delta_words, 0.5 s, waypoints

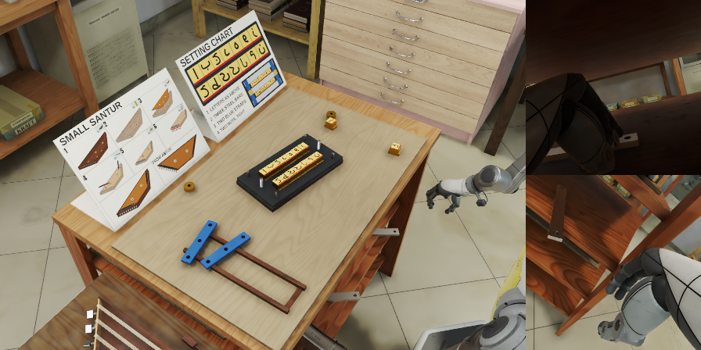R 629 1337 1205, -8 100 4, -86 -9 50, 41, tips 14 23 134, 26 79 135, 7 80 135, -11 43 71. L -141 1358 879, -40 64 65, 71 67 -22, 0, tips 22 -48 87, 19 -50 134, 7 -47 81, -11 -43 72. Base. Camera 1843, 0 70 72, 100 0 0

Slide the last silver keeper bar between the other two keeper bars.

R right 0t500500500i500500500m500499500r500500500 L right 1 down 2 away 10 tipnear 1 cw 1t500499500i499499501m500500500r500500500 B500500500
